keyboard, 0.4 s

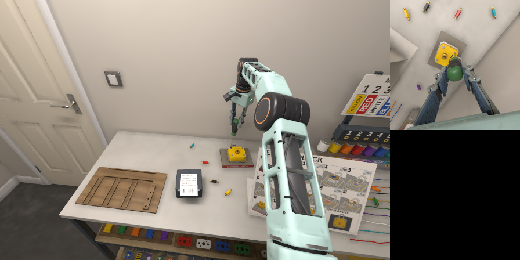R 204 526 701, 0 100 5, -68 -4 73, 31. Base. Camera 774, 0 63 77, 100 0 0

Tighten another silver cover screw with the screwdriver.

> e46 j2 x31
